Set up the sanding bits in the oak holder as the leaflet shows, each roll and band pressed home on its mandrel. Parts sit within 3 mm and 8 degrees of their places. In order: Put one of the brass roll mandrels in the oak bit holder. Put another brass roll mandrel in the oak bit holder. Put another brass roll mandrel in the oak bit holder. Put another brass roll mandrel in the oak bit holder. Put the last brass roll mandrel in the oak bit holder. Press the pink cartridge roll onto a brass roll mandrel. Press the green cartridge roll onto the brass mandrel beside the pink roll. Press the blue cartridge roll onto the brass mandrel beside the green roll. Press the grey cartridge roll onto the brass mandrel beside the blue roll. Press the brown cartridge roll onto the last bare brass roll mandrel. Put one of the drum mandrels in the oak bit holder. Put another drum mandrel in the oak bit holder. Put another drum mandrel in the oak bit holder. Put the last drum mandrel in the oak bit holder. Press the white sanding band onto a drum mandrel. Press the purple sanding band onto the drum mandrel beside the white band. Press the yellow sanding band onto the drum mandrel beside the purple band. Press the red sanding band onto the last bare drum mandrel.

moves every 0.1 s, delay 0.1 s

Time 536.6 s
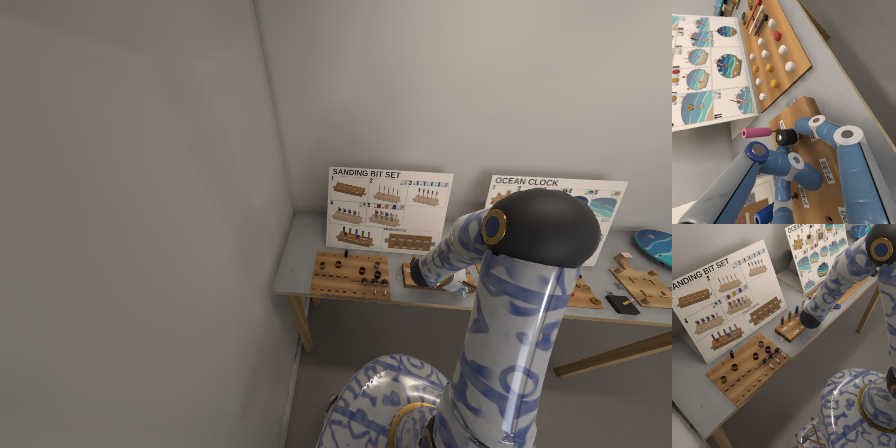C546 R606655344574560532442580484035t500529602i521510645m479511647e559543292

hold
hold
R497496499
R492491497i499500500
R485485495497499501500
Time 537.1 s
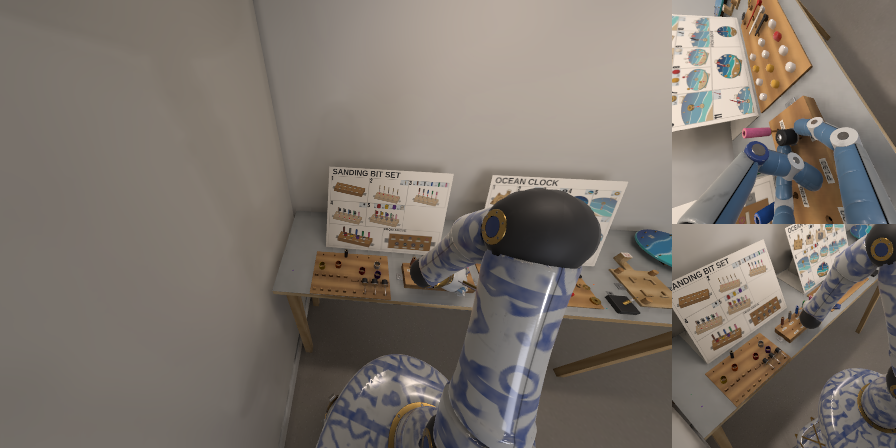C546 R606654344574560532442580484032t500529603i519511647m482511647e559542291

R479482494494497503500
R475483495489494506500
R471486497484492509500
R466489500480490511500
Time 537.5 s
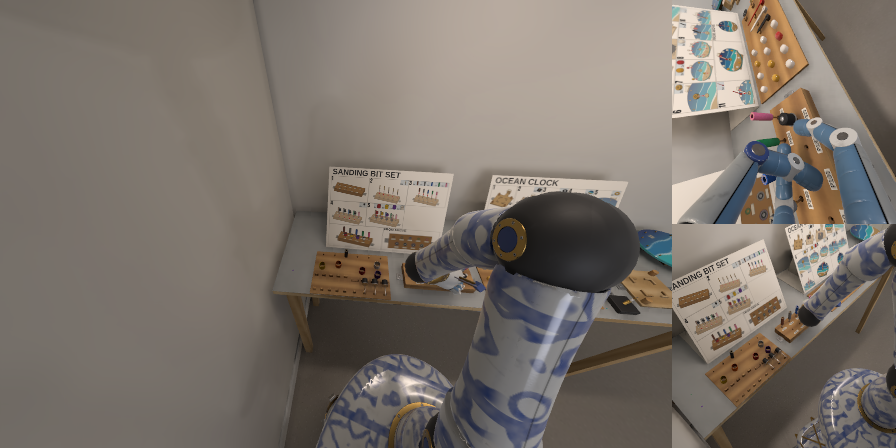C546 R597648342570565530440576475031t500529602i518511647m482511647e556537282

R460492501477488513500
R456495503476487513500
R453497504476487514500
R451500505477487514500
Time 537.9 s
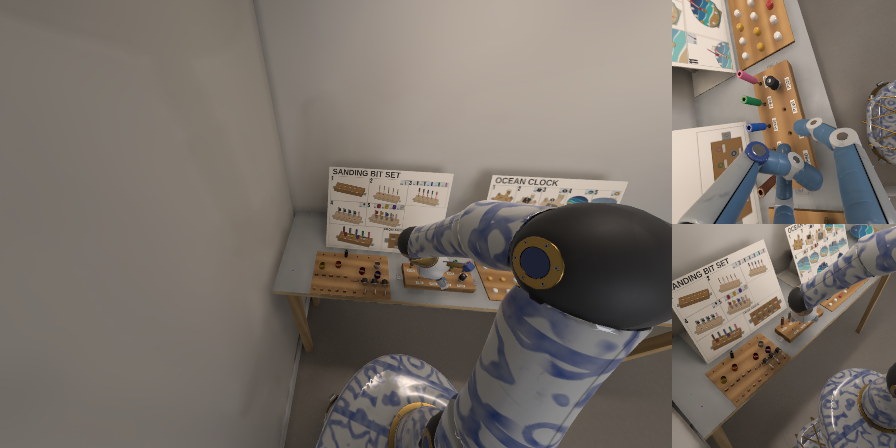C546 R581645341554582517436553445031t500529603i518511647m482511647e554534276

R451501505477487514500
R451504506476487514500
R451506506476488514500
R453508506476488513500
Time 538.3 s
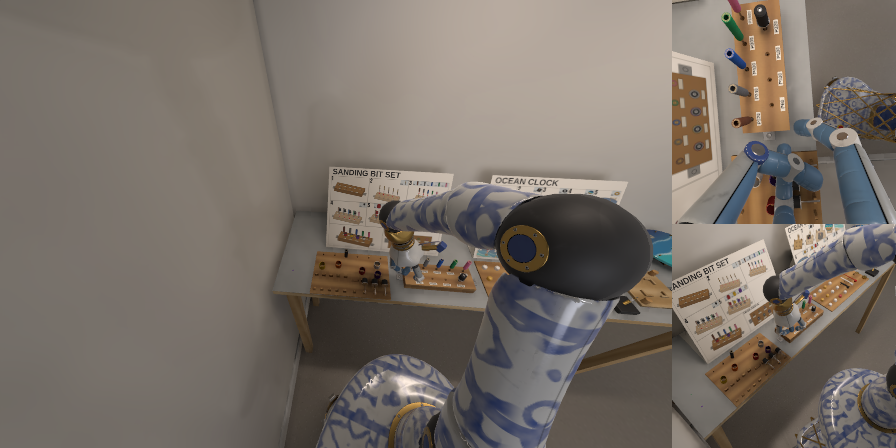C546 R560645343537593496442519421031t500529602i518511647m482511647e556537284

R455509506476488513500
R460511507477488514500
R464512507477488514500
R470512505478488513500
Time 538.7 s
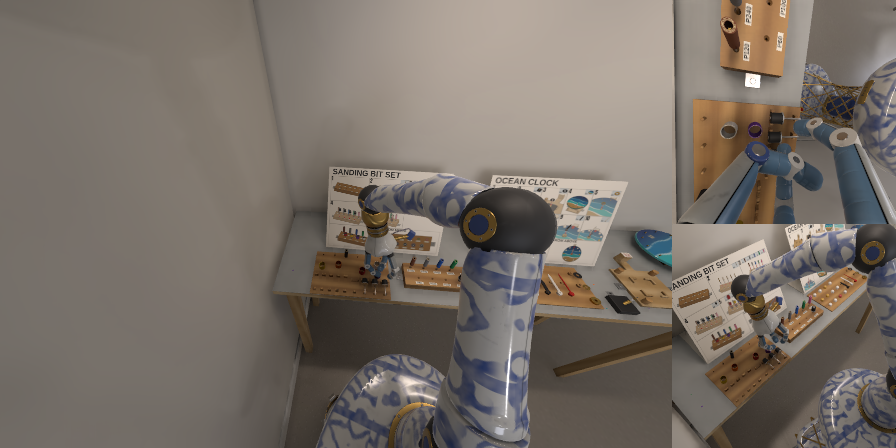C546 R541649344523592469457481412031t500529602i518511647m482511647e557549300

R476513504480489512500
R482513503484491510500
R488513503488494507500
R493512501493496504500
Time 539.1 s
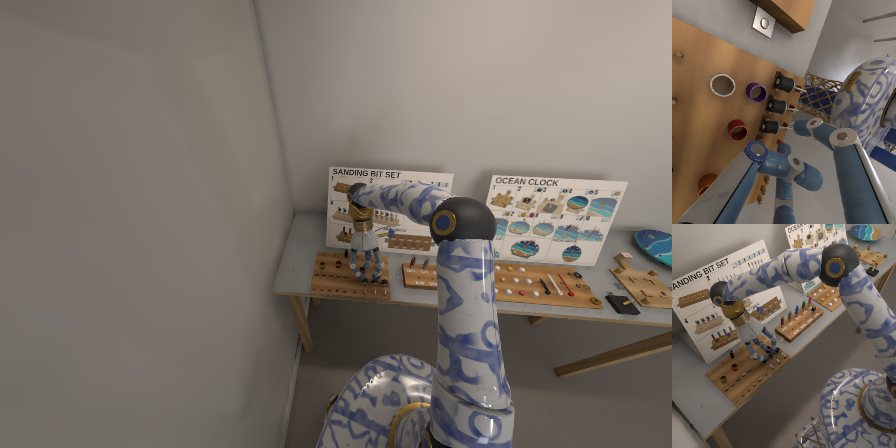C546 R530654346515583447476451416031t500529603i518511647m482511647e555565315

R497511500
R499507500499500500500
R500502500
hold
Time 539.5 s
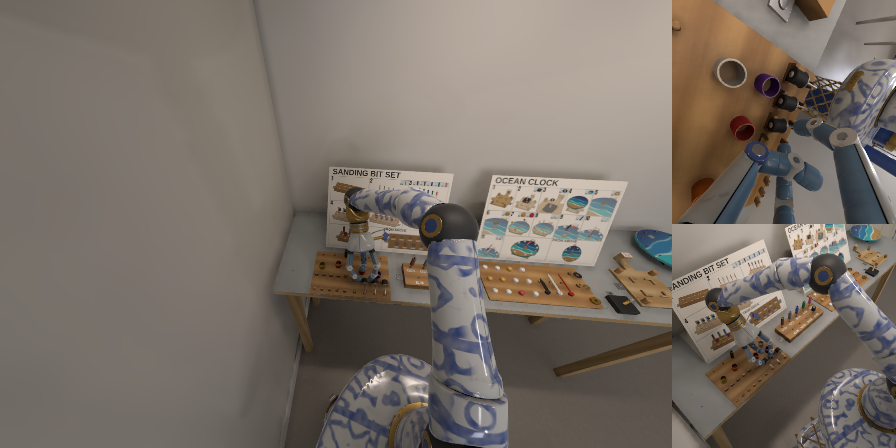C546 R528658346514580442481444419031t500529602i518511647m482511647e554572319

hold
R500505500
R501509500500500501500
R501511499
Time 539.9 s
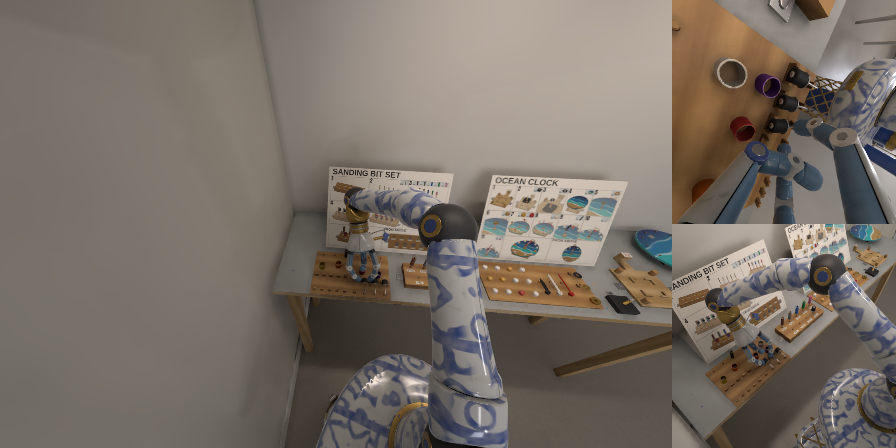C546 R528659346514580441481444419031t500529603i518511647m482511647e554572319

R502511499
R501509500
R501506500
R501503500
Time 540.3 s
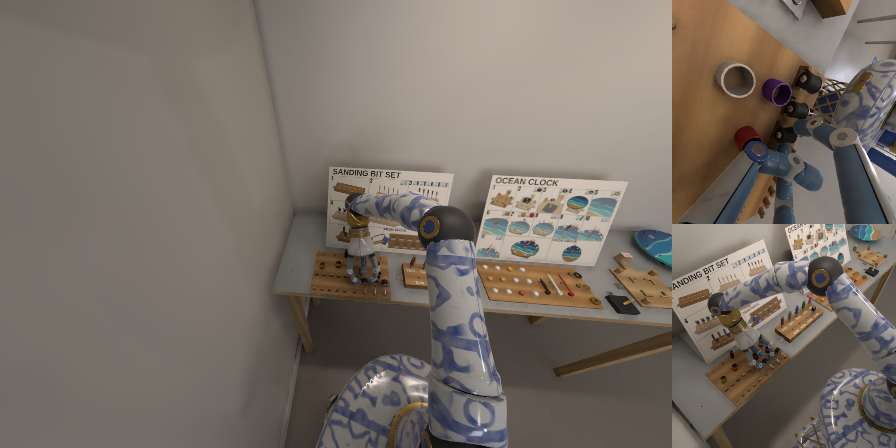C546 R528663346514580441481444419031t500529602i518511647m482511647e555574320

hold
hold
Ri501499500
Ri499498500m505497500
Ri493494500
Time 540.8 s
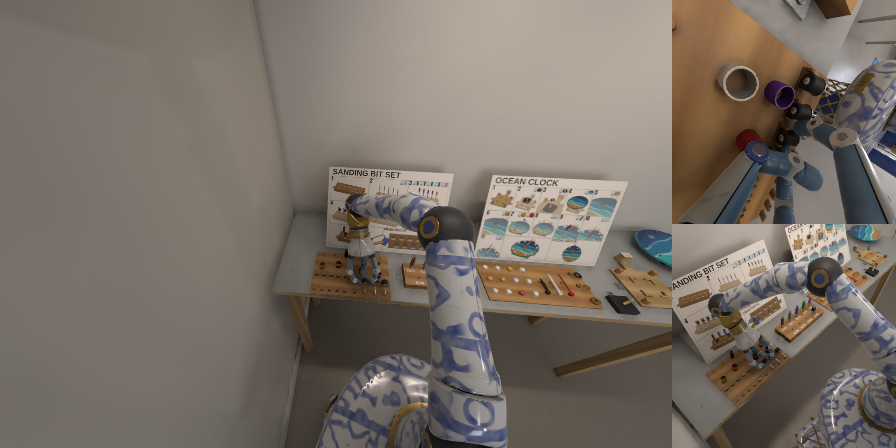C546 R528664346514580441481444419031t500529602i518511647m482511647e555575320

Ri494495501
Ri493496499m503498499
Ri491496497m505497499
Ri490497495m508496498
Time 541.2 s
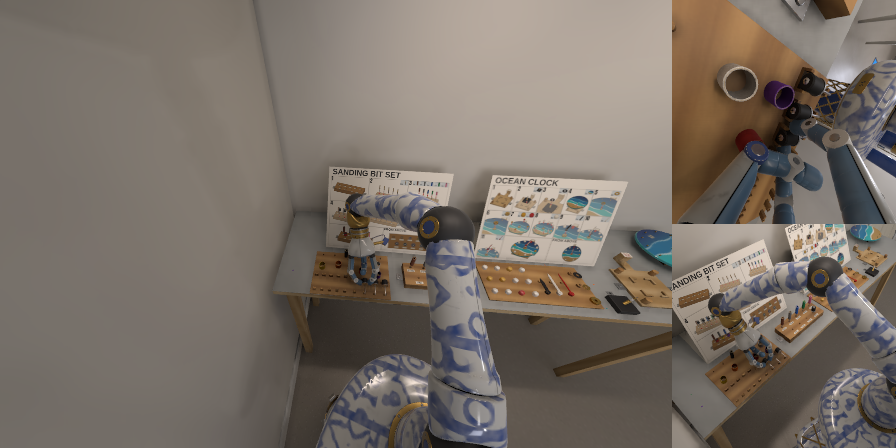C546 R528664346514580441481444419026t500529603i515507648m484509647e555575320

R500501500i490499495m510496497
Ri491501496m512496495
Ri491503496m513496494
hold
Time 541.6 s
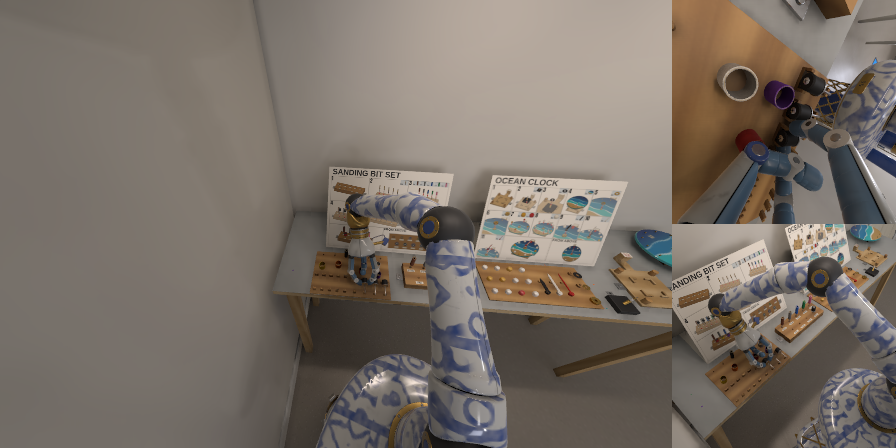C546 R528664346514580441481444419025t500529602i515508647m485508648e555575320

hold
hold
R500495500
R500492500
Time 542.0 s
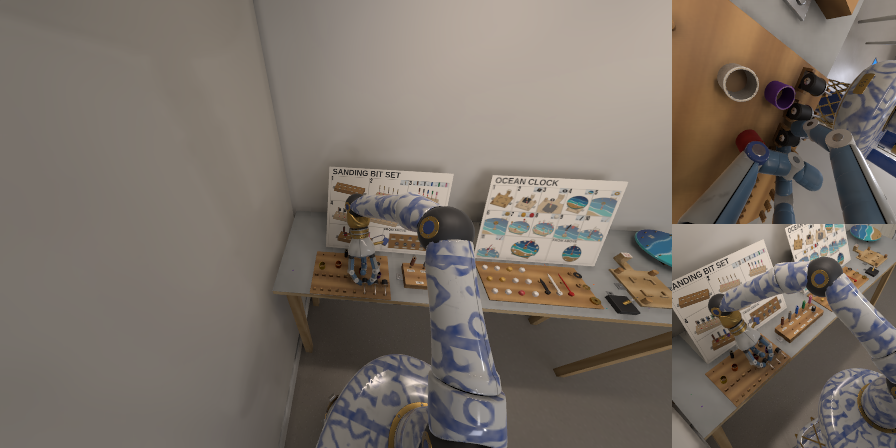C546 R528664346514580441481444419026t500529603i515509647m486508648e555575320

R500493500
hold
hold
hold
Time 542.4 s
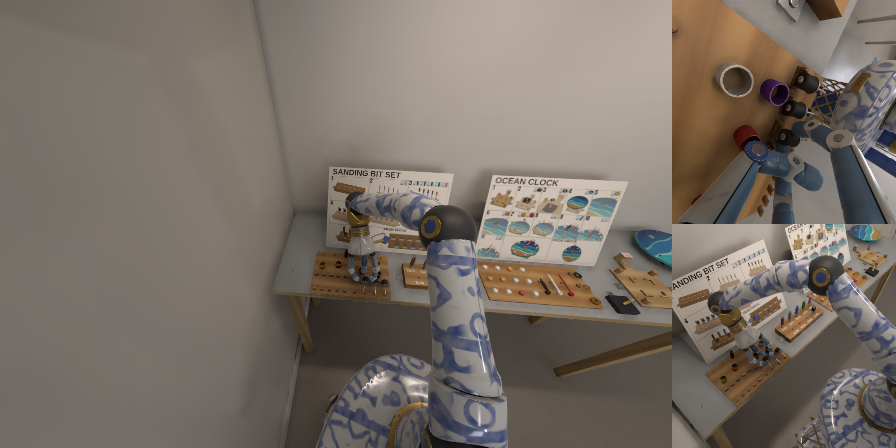C546 R528662346514580441481444419026t500529602i515510647m486506647e555573320

R500495500
R501490499501500499500
R504488499504502498500
R508488499507504496500
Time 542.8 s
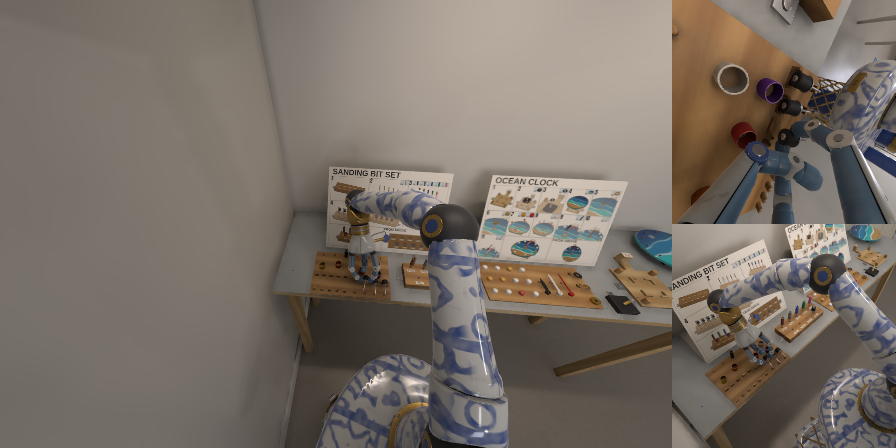C546 R529659345514580442480445419025t500529603i515511647m486506647e555572319

R514488499512506492500
R518488498516508490500
R525487498519510488500
R532486498521511487500
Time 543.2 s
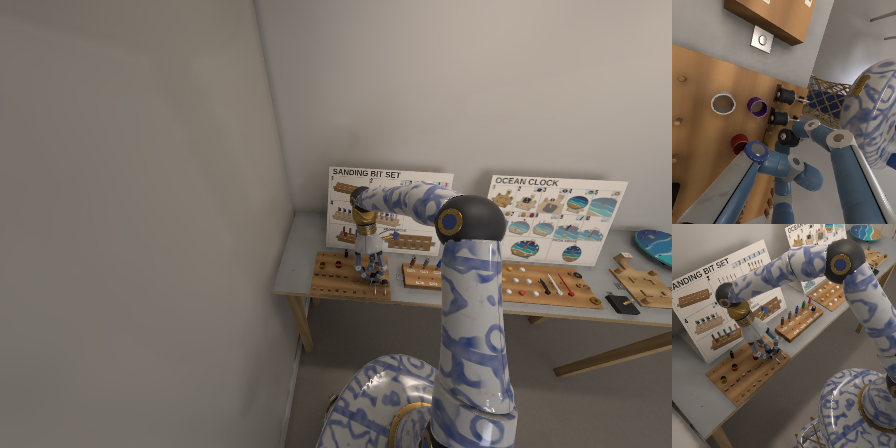C546 R535655346519588457467464413025t500529602i515511647m486506647e557561311

R537486498522511487500
R540486497522511487500
R543487498522512486500
R545488498522512486500
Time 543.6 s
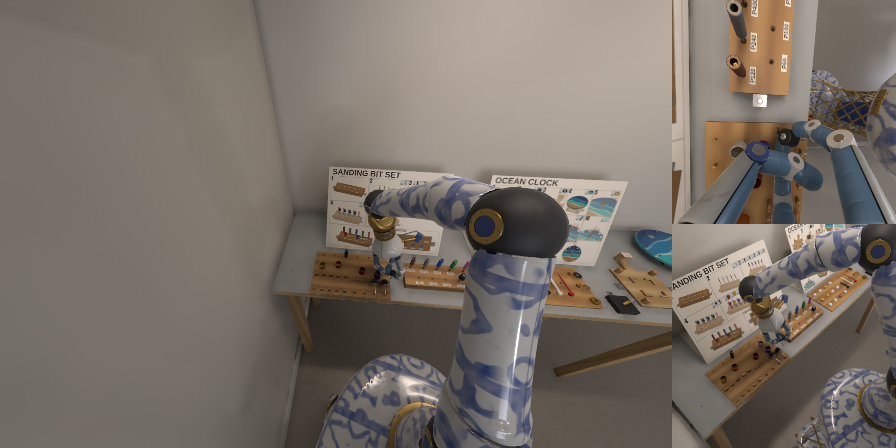C546 R552649345531594482449501414025t500529602i515511647m486505647e557546296

R546490498522511486500
R546491498522511486500
R544493498522511486500
R542495498522511485500
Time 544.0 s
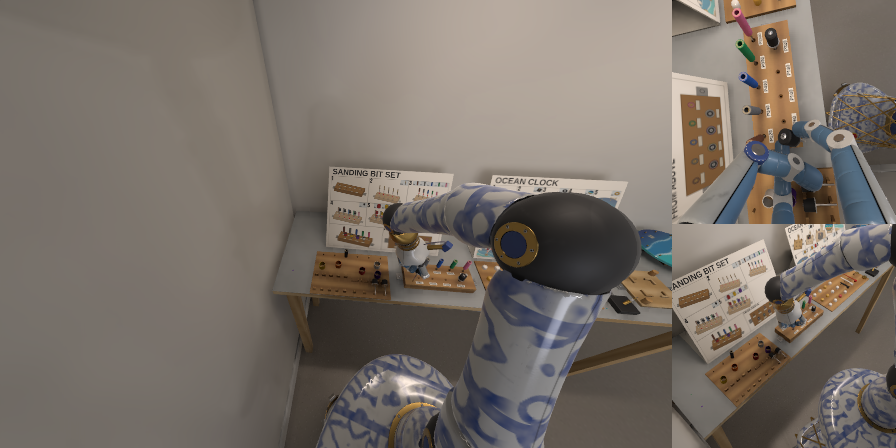C546 R572645345547588505439537430025t500529603i515511647m486505647e555537283

R540497499523512485500
R536499499523511486500
R529501499521510487500
R523502500519510488500
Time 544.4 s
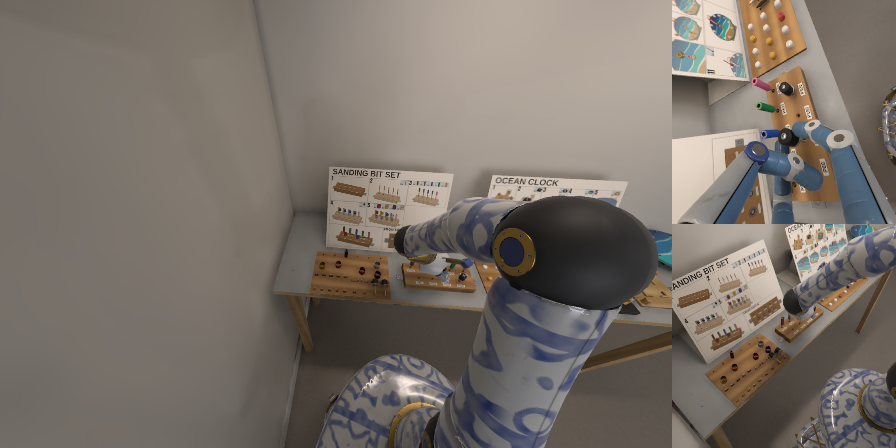C546 R588644345565573522440567457025t500529602i515511647m486505647e553535279

R516504501515508490500
R511506501512505492500
R507508500507503495500
R503509500503502497500
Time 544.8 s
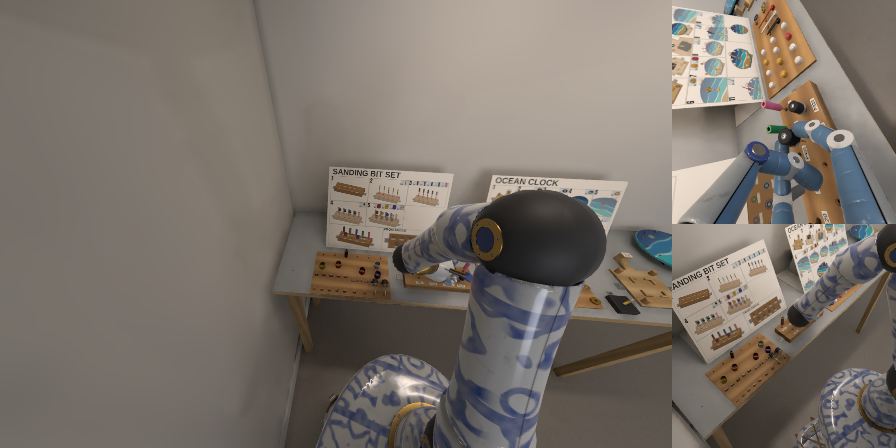C546 R595646345576559529445581478025t500529603i515511647m486505647e551538285

hold
R500502500
hold
hold
R500500500499500500500
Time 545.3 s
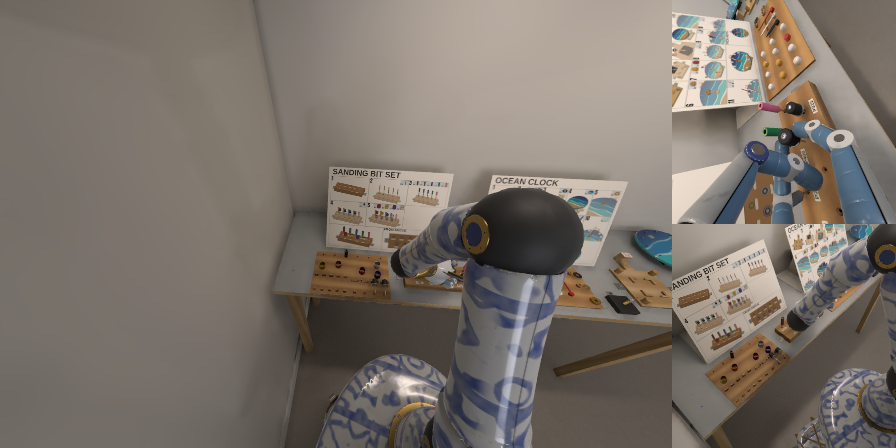C546 R595647345577557529447582480025t500529602i515511647m486505647e551540289

R500501501495500499500
R500502501491500498500
R499503502489500498500
R499503501490500498500
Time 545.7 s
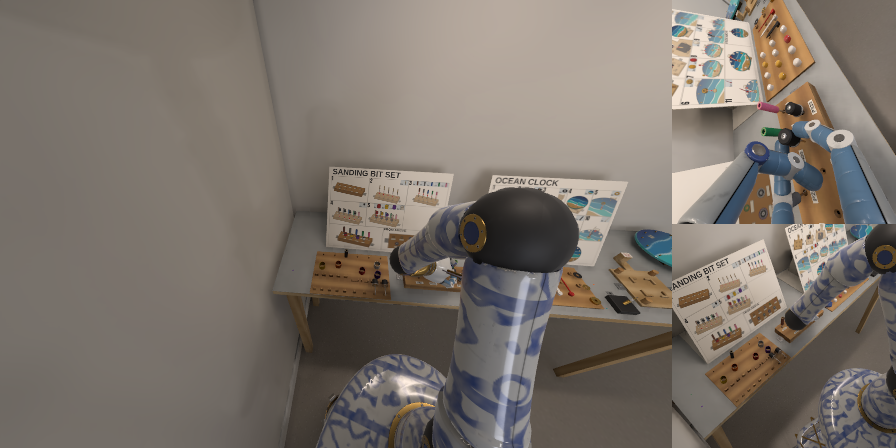C546 R595648345578558525448581474025t500529602i515511647m486505647e551541290

R499502501493500499500
R500502500
R500504500
R500505500
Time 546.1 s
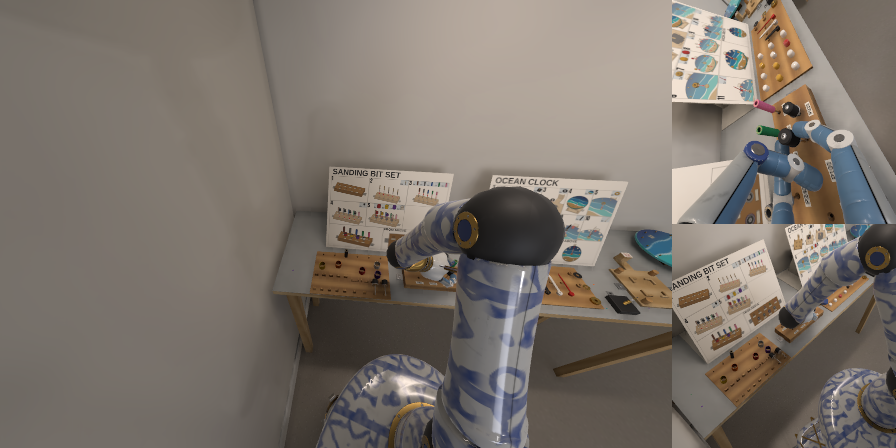C546 R595649346579558519449579466025t500529603i515511647m486505647e551542292

R500505500
R500506500
R500507500
R500506500
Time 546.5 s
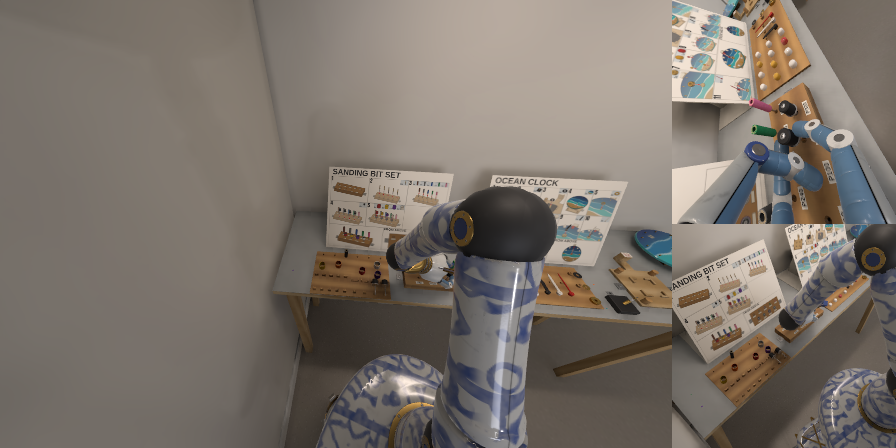C546 R595651346579558519449579466025t500529602i515511647m487504646e551544294

R500505500
R500505500
R500504500
R500503500
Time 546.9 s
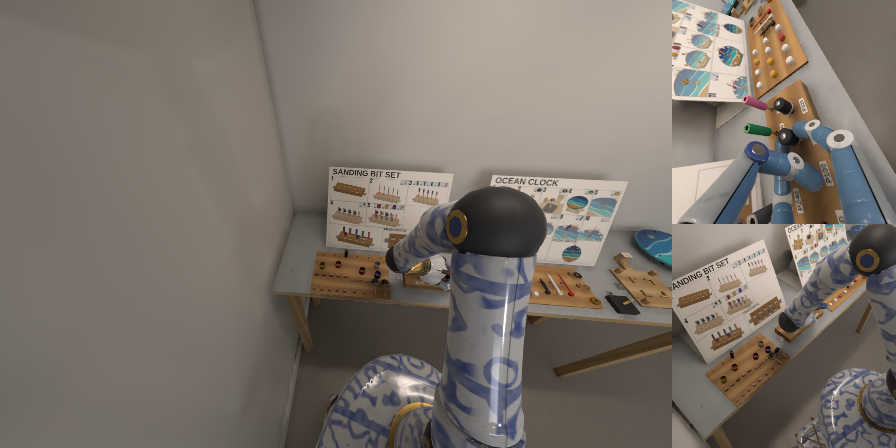C546 R595654346579558519449579466025t500529603i515511647m487504646e551545296

hold
hold
hold
Ri505499499m493504500
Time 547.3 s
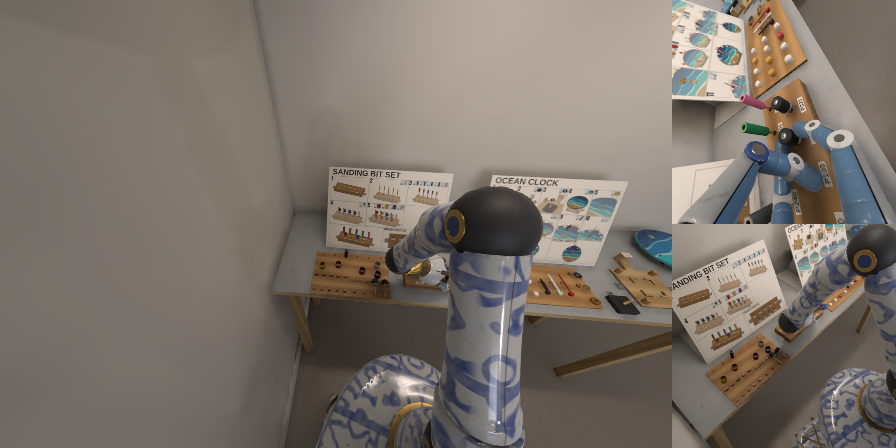C546 R595655346579558519449579466024t500529602i515511647m487504646e550546297

Ri509498498m493504499
Ri510497498m493504499
Ri505499500m494504500
Ri498501501m499502501
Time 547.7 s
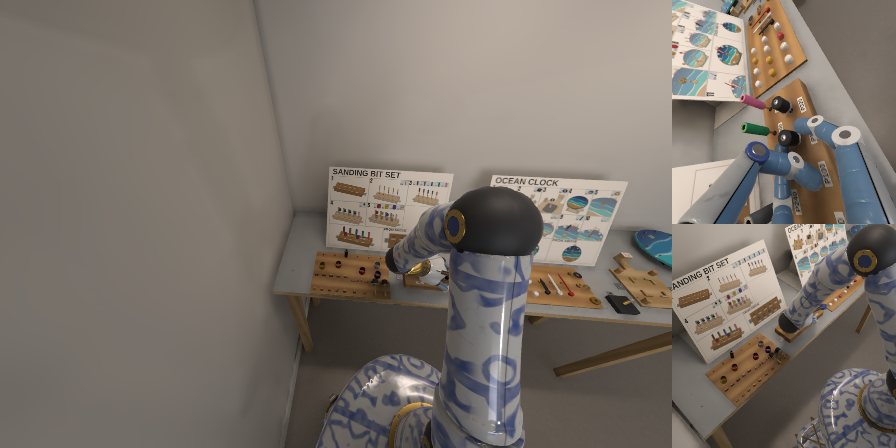C546 R595655346579558519449579466032t500529603i522509645m482508645e550546297

Ri495502501
Rm502500501
hold
Rm501501500
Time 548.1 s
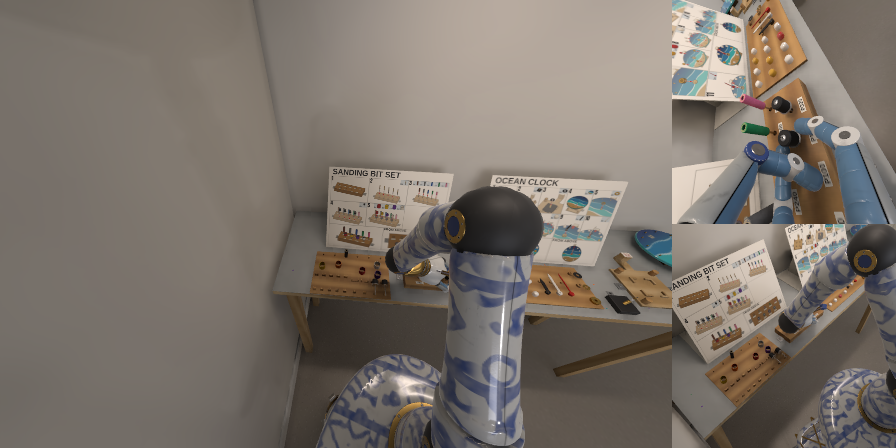C546 R595655346579558519449579466032t500529602i519510646m481510646e550546297

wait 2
R497496499
R493492498
R488487498499499501500
R483485497496498503500
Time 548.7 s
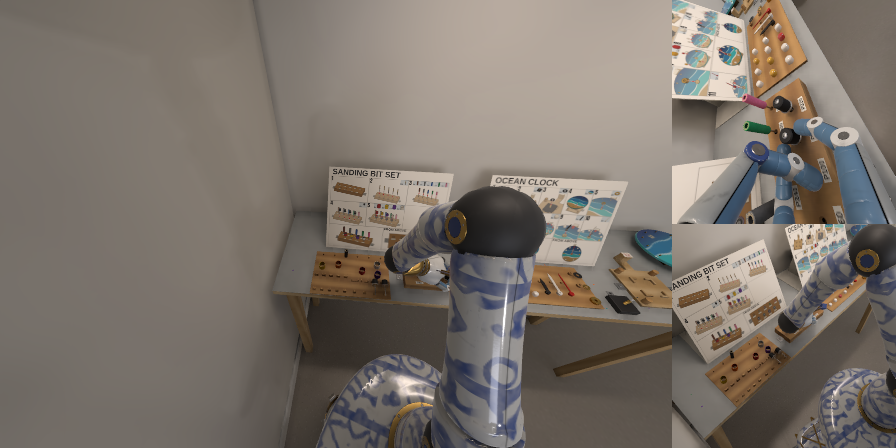C546 R594653345579558519449579466032t500529602i519510646m481511646e550545295

R480486498491496506500
R480490498487494509500
R476492500483492512500
R472493500480491514500
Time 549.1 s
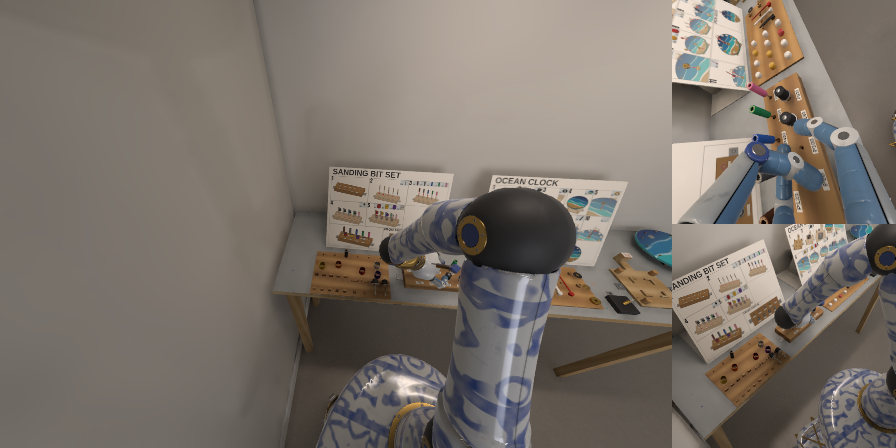C546 R586648344573566516446571455032t500529603i519510646m481511646e550540288

R468496501479490515500
R465498502479490516500
R463500502479490516500
R462502502478490516500
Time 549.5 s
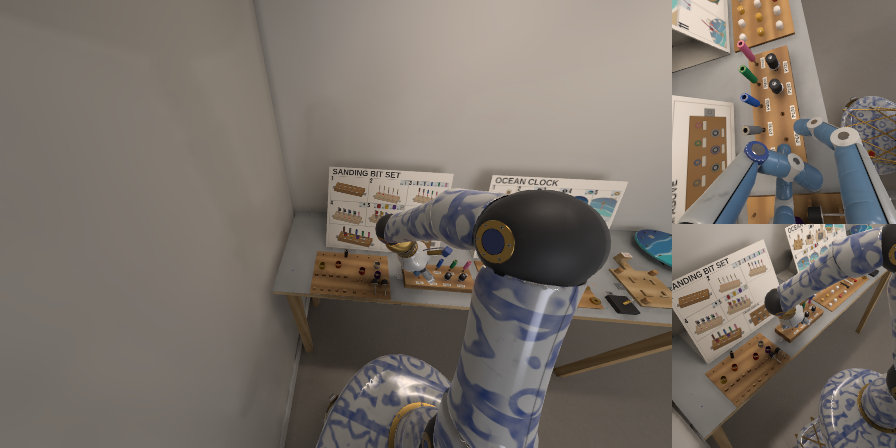C546 R572646344557582503442542430032t500529602i519510646m481511646e552538285

R463504503478490516500
R464506503478490516500
R465507503478490516500
R467508503479490516500
